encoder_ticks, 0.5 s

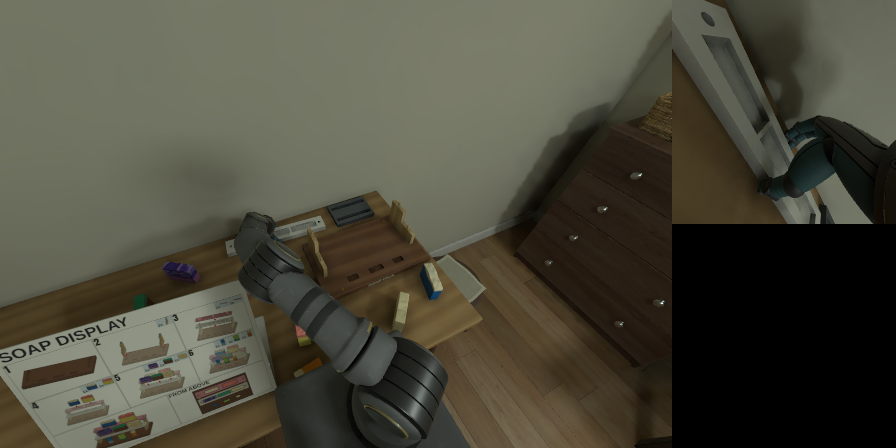R joints -31 73 -32 62 -10 22 33, 661 59 -6, -2 -37 -93, 100 -5 0, 51, tips 13 8 105, 19 71 105, 6 71 105. Torso joints 584. Base. Camera 12 127 735, 61 -28 -74, -41 -91 0
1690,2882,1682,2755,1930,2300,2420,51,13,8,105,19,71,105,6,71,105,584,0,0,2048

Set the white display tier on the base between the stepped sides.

1690,2764,1687,2872,1917,2282,2370,36,13,26,102,20,61,104,5,61,104,584,0,0,2048
